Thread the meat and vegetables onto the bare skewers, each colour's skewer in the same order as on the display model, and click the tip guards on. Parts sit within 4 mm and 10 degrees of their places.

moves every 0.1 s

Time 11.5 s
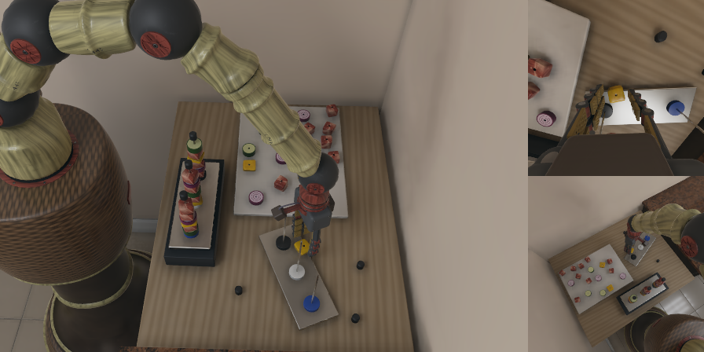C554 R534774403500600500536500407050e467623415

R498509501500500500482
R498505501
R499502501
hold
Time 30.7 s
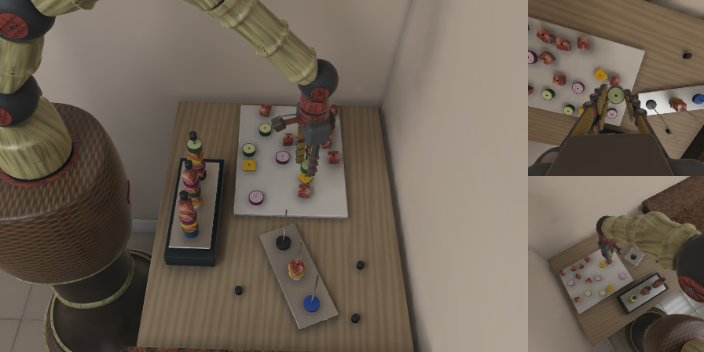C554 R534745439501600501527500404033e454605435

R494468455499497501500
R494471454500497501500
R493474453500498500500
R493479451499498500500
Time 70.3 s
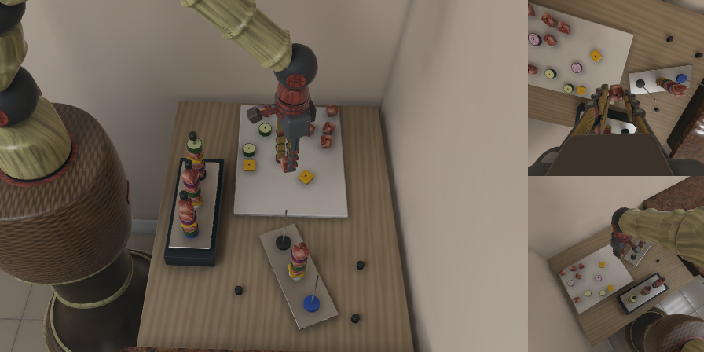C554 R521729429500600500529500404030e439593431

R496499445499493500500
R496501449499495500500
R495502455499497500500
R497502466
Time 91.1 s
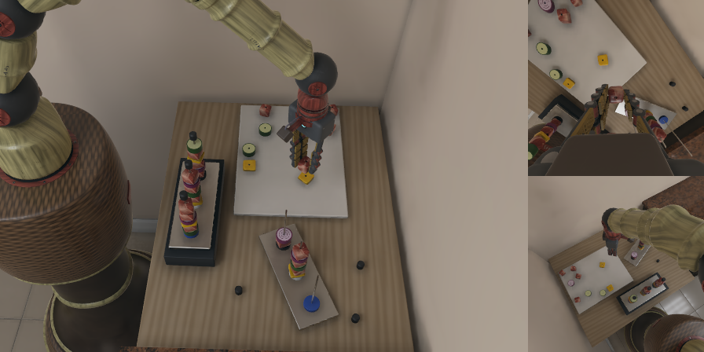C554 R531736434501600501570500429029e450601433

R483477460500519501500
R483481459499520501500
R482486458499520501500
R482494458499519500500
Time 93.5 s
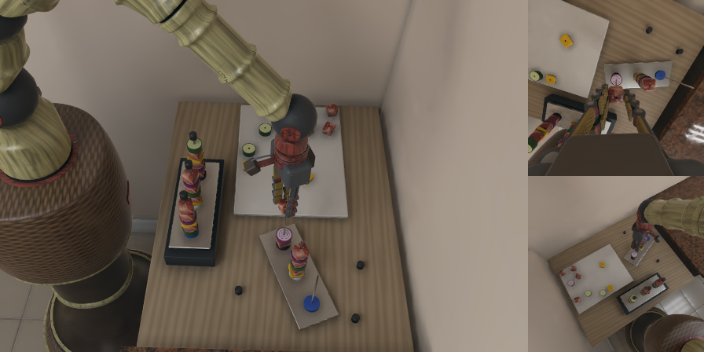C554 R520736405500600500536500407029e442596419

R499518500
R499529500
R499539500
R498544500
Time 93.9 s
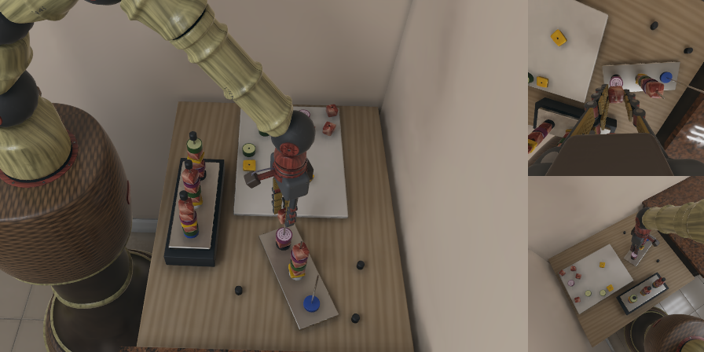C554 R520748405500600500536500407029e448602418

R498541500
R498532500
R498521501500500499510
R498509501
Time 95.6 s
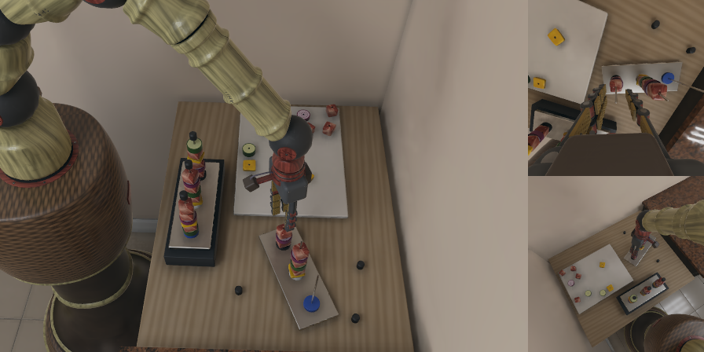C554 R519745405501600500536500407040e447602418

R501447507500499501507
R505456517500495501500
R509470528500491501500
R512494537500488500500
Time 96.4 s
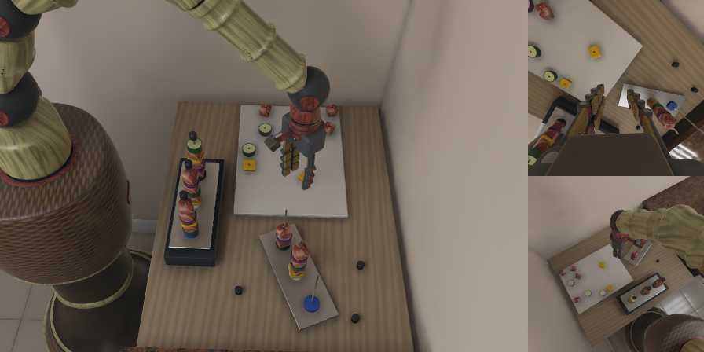C554 R528743431499600499561500421047e449601430

R511533539501485499500
R511534539501486499500
R511534538501487499500
R510532535501492499500
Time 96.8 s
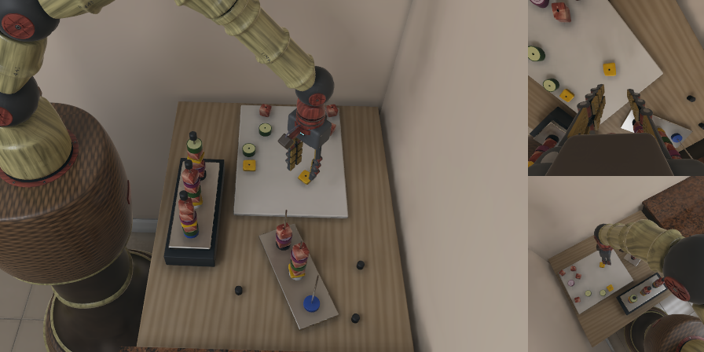C554 R533757447499600499575500434047e458611439

R509528530
R506521522
R504514513
R501506505
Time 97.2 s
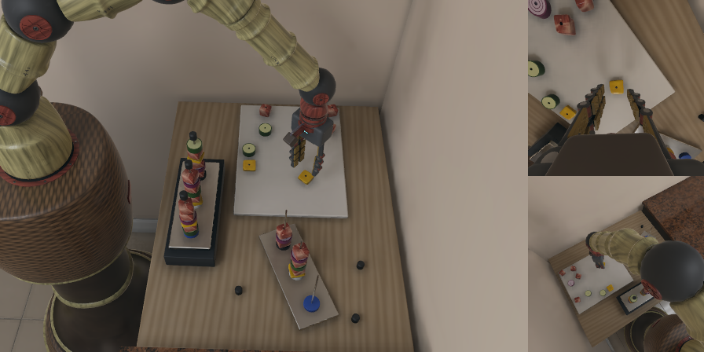C554 R536766455500600500576500435047e464619444

hold
R499499499
hold
hold
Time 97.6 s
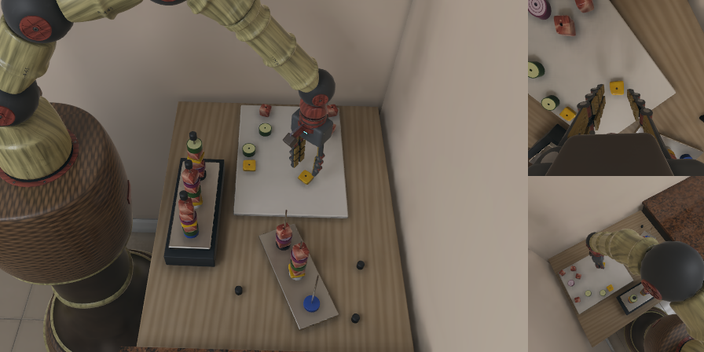C554 R536766456500600500576500435047e464620445

hold
R499498498
hold
R499498498
hold
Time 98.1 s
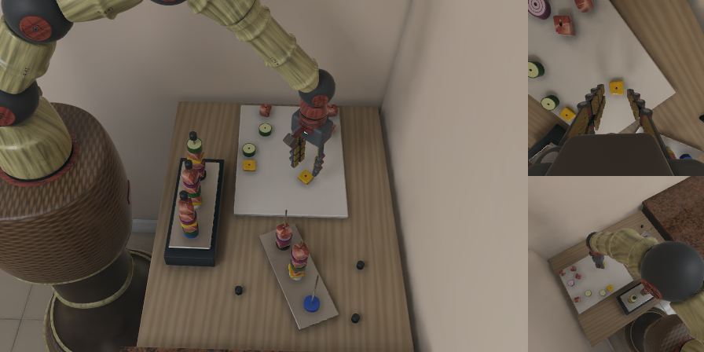C554 R536766455500600500576500435047e464619444

hold
R500509498
R500520498
R499524498
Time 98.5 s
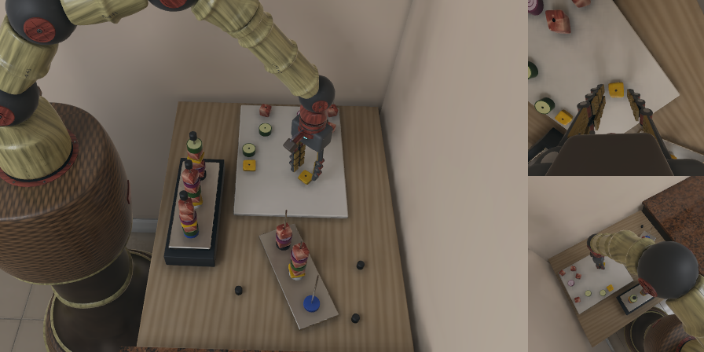C554 R536772455500600500576500435047e466623445

R500518499500500500485
R499510499
R499503499
hold
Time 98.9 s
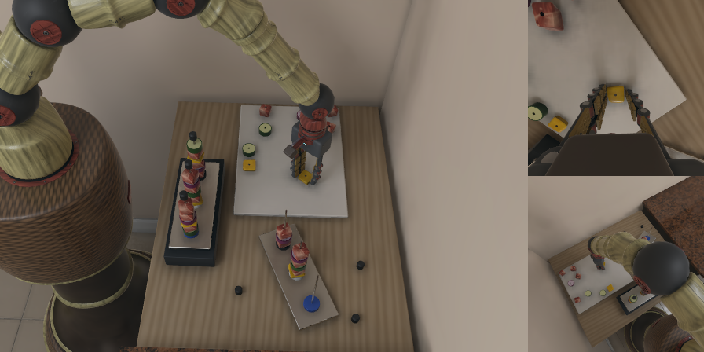C554 R536776455500600500576500435037e468626445

hold
R499499499
hold
hold
hold
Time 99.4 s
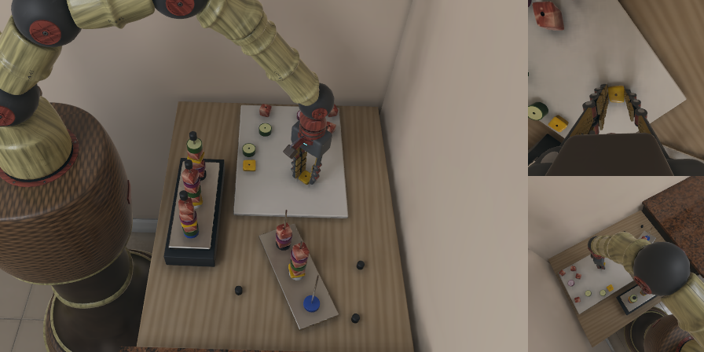C554 R536776455500600500576500435034e468627445

R498487495
R496474491
R494460483500501499500
R491455477500503500500
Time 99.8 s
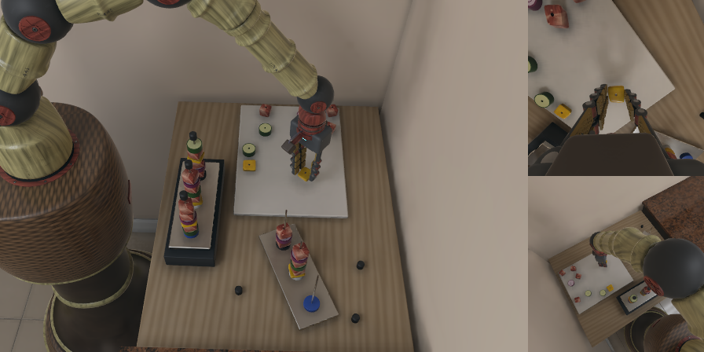C554 R535765450500600500575500434034e464619442

R491452473500508500500
R491452471500512500500
R490453470500514501500
R489455469500514501500
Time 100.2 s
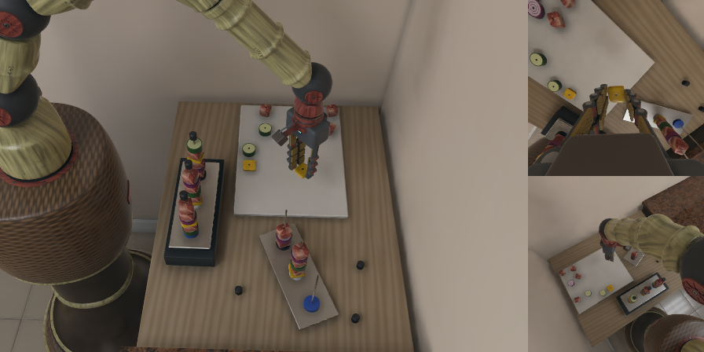C554 R531746439501600500563500422034e454606436

R488458465500514501500
R486463461500515501500
R485473455500515501500
R484484451499514501500
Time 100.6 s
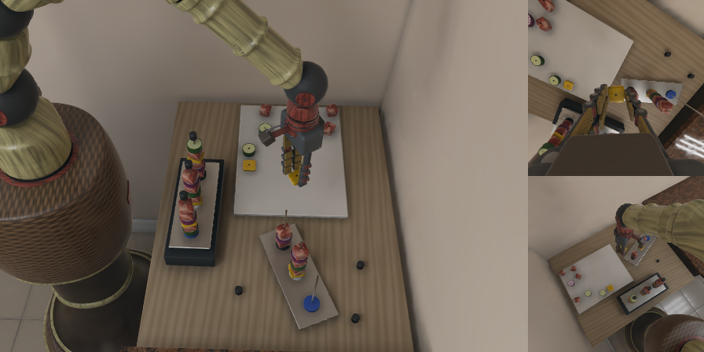C554 R525733422500600501545500411034e444597428

R484494452499512501500
R486499457499509500500
R489502468500505500500
R492503480
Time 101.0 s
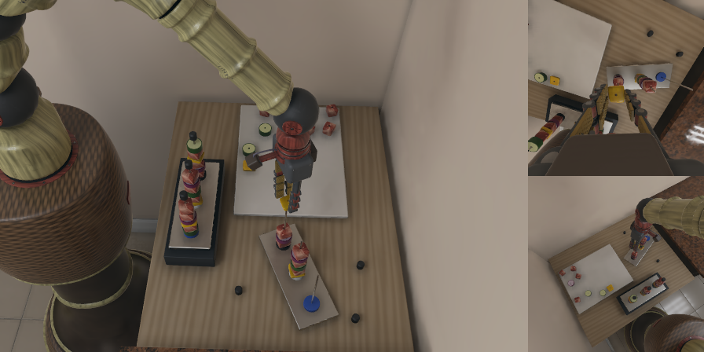C554 R520733406500600501535501406034e441595420

R495502491
hold
R499498501499500500500
hold
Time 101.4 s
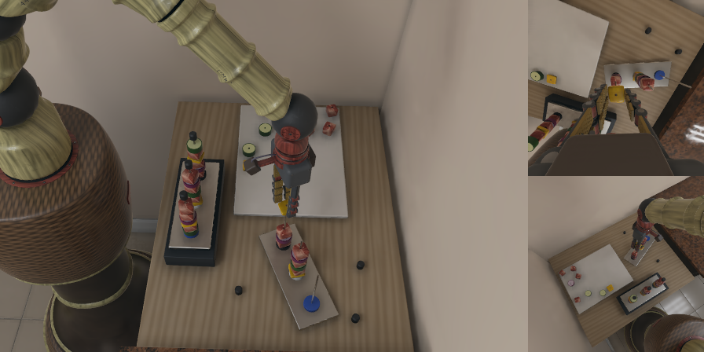C554 R520734405500600500535500406034e441595419

hold
R499499501
R499501501
R499504501
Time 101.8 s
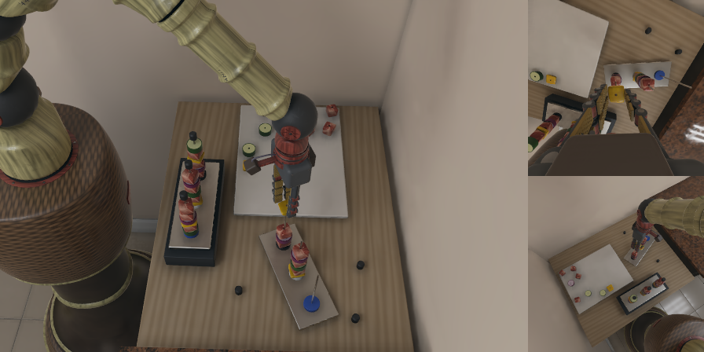C554 R520734405500600500535500407034e441595419

R499507500
R498510500
R498513500
R499521500
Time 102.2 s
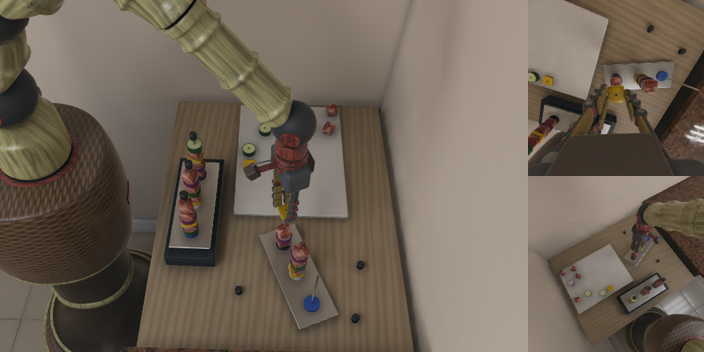C554 R520740405500600500535500407034e443597419

R499529500
R499534500
R499532500
R498525500
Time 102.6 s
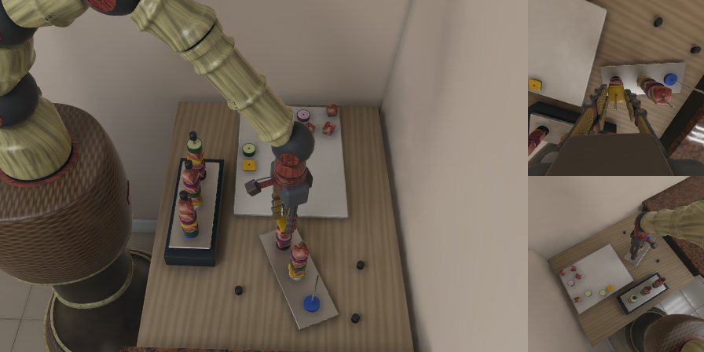C554 R520754405500600500536500407034e450605418

R498516500500500500511
R498506500
R499501500
Re507499500
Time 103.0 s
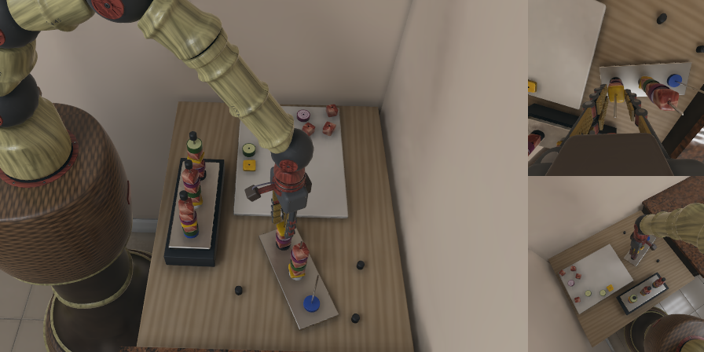C554 R520757405499600500536500407037e452607417

hold
hold
hold
hold
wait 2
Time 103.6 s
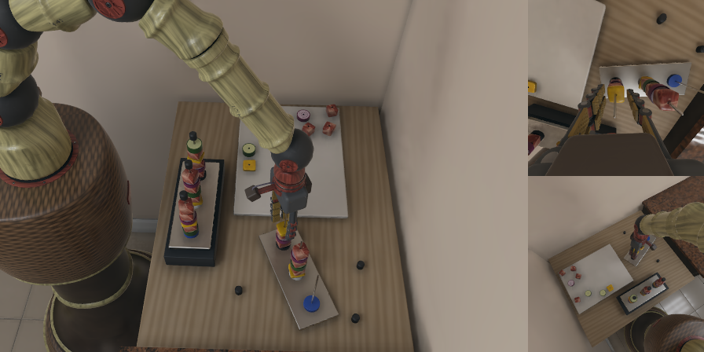C554 R520757405500600500536500407045e453607417

R498498501
R498498502
hold
hold
hold
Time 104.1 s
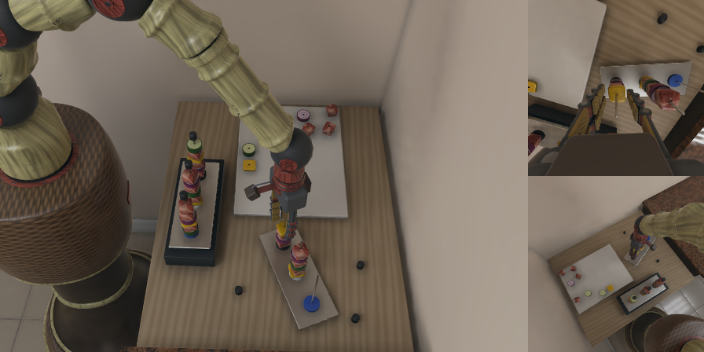C554 R520757405500600500536500407045e453607417

R499486500
R499473501
R500458502
R499451504500500500497
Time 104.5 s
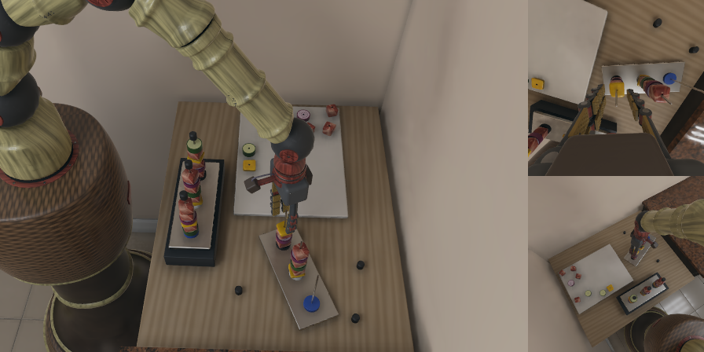C554 R520748405500600500536500407045e448601418

R503447510500501500500
R506452519500504500500
R511468532500509500500
R516486543500513500500
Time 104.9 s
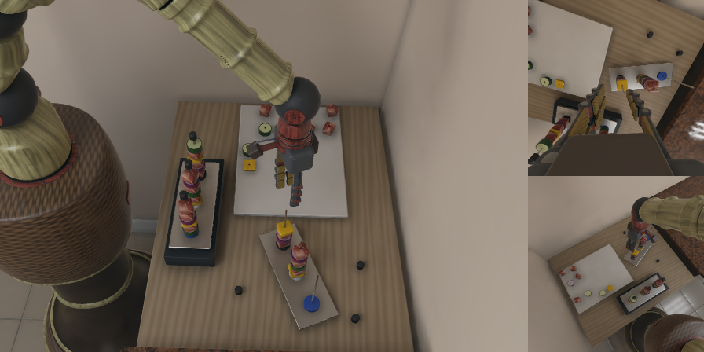C554 R522729412501600500530500405042e441593423

R518503548500515501500
R518512549501516500500
R517517547501516500500
R516518546501516499500
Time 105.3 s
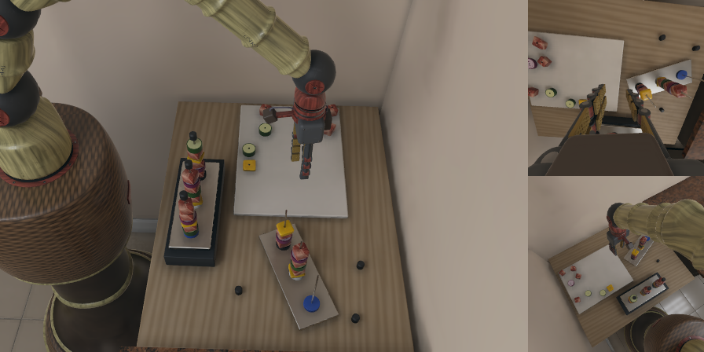C554 R530733433499600499507499400042e448598432

R516519546501515499500
R516520546501515499500
R516521545501516500500
R517521545501516499500
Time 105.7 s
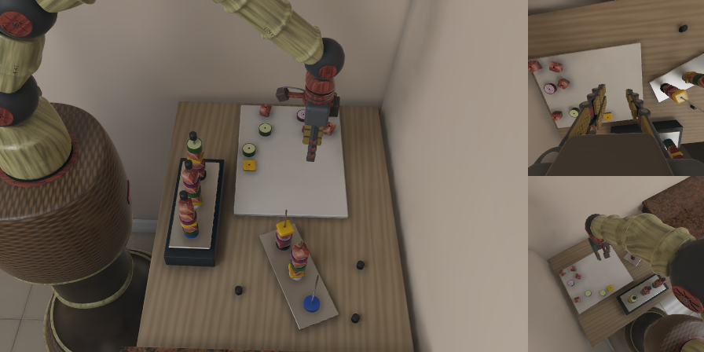C554 R538742452499600499485499401042e456606442

R517521545501516499500
R516521544501516499500
R516521544501516499500
R516521544501515499500
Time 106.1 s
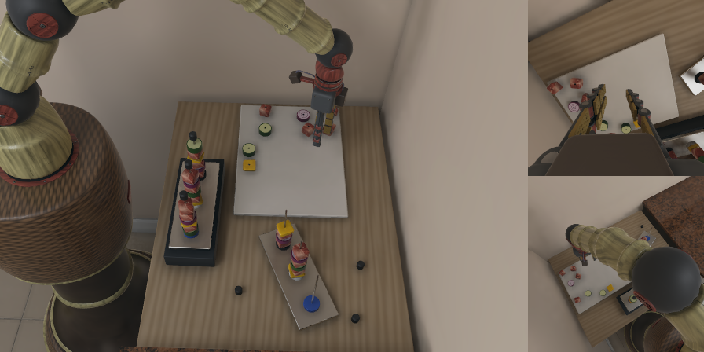C554 R545752471499600499462499407042e463617452

R517521544501512499500
R516522543501509499500
R515520540501505499500
R513518534
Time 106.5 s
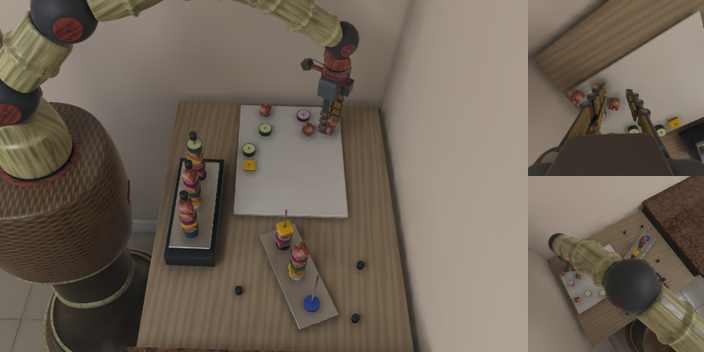C554 R552761490499600499450499414042e470630462

R509514525
R505510515
R502504506
R500500500501500500500
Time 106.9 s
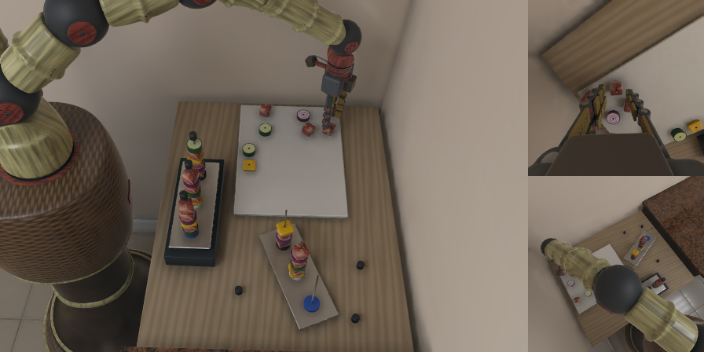C554 R555767498500600499450499414042e472638467

hold
hold
R499499499
hold
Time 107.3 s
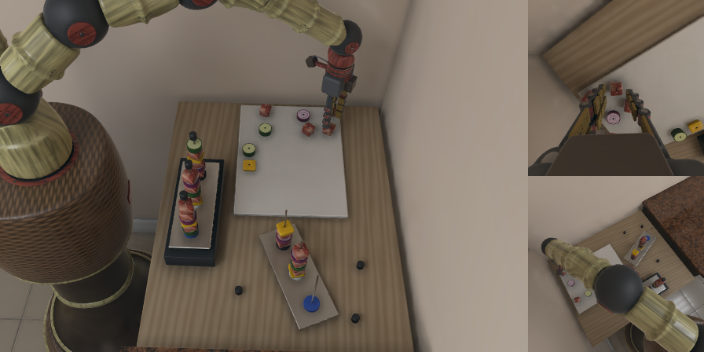C554 R555766498500600500450500414042e472638467

R499499498
hold
hold
hold
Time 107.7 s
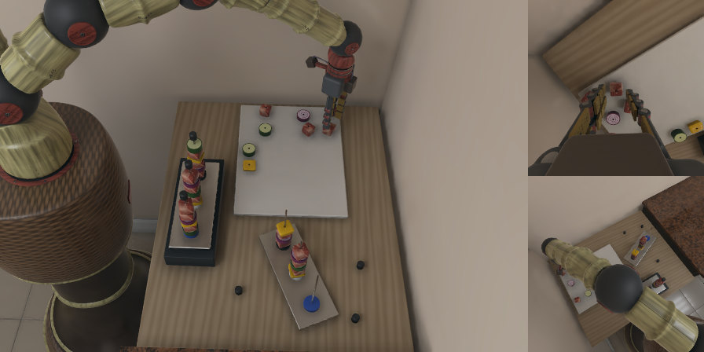C554 R555767497500600500450500414042e472638467

R499508498500499500500
R498518498500498500500
R498522498500498500500
R499516499500499499485
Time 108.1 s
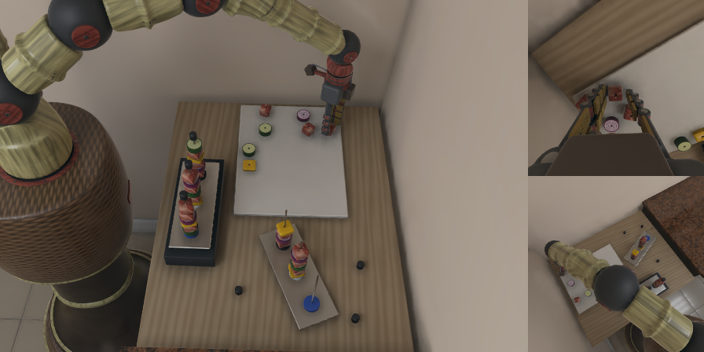C554 R555774497500600500452500412042e474642467

R499508499
R498503499
hold
hold
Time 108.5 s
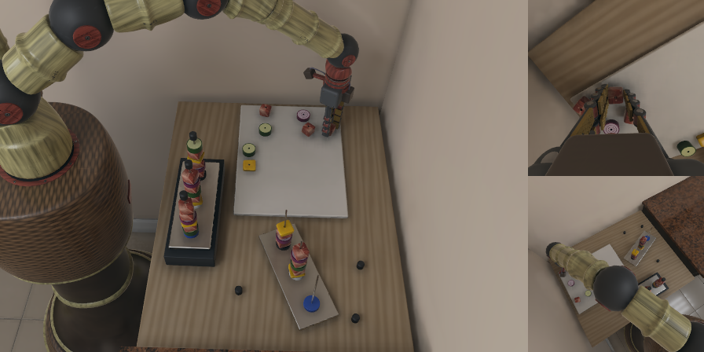C554 R555776497500600500452500412030e474644467

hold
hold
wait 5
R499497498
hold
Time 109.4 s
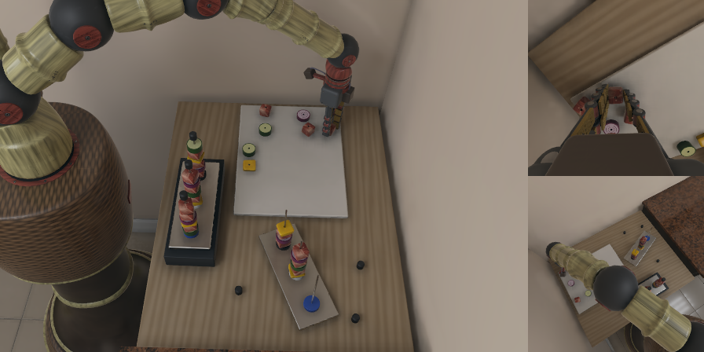C554 R555776497500600500452500412029e474644467

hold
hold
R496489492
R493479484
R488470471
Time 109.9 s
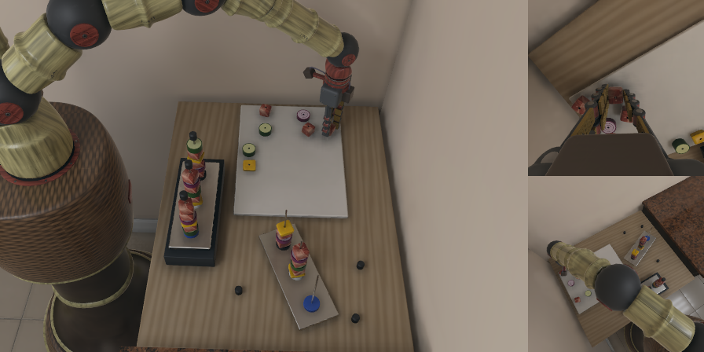C554 R554772494500600500452500412029e473639465

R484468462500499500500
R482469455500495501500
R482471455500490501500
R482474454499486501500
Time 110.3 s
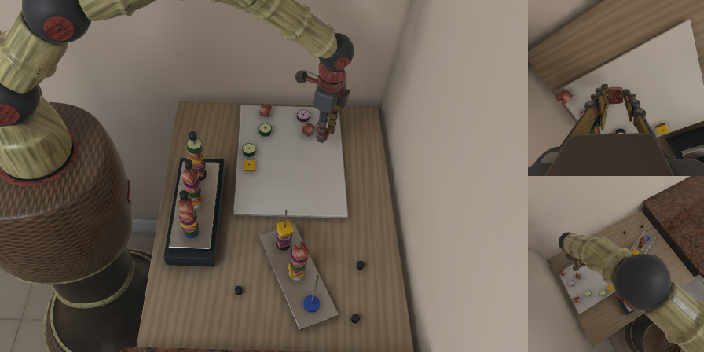C554 R547760477501600501458501409030e467624455

R482474454499485501500
R482474453499484501500
R481474453499484500500
R481474452499484500500
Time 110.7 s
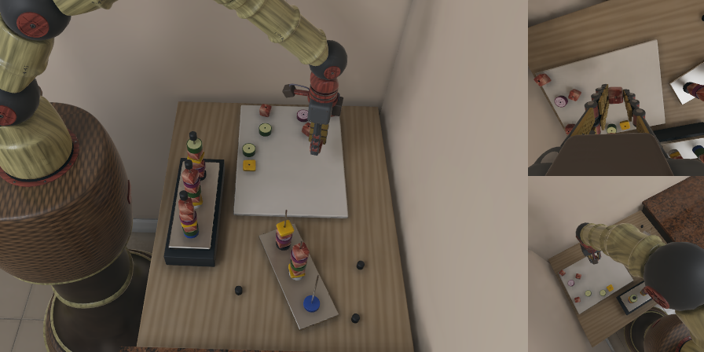C554 R540750458501600500479500402029e459612445

R481474452499484501500
R482474453499484501500
R482474453499484501500
R481475452500484501500
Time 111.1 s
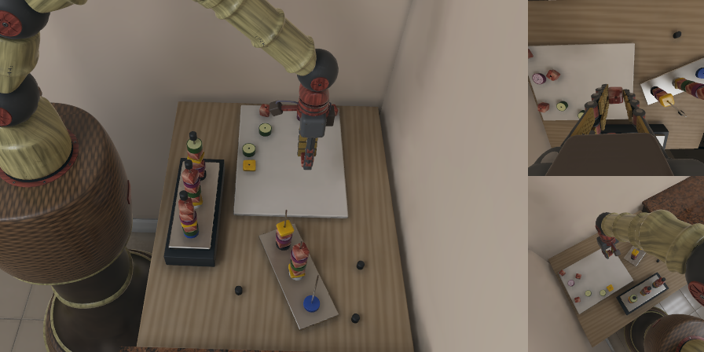C554 R533739439501600500502500400029e451602435

R481477452500484501500
R481481451499484500500
R481485451499484500500
R482492453499486500500
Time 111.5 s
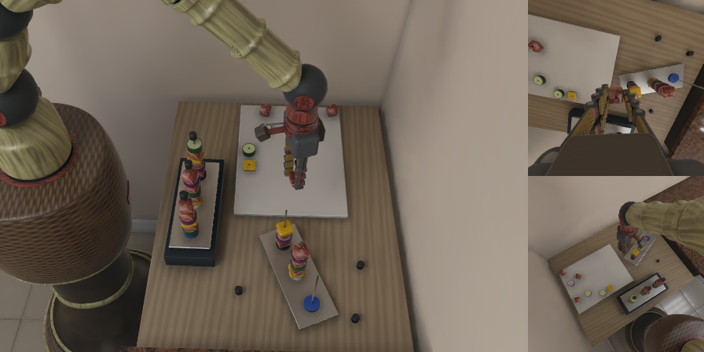C554 R525732419501600501525501403029e443595426

R484498458499489501500
R488503469499493501500
R492504480
R495502491
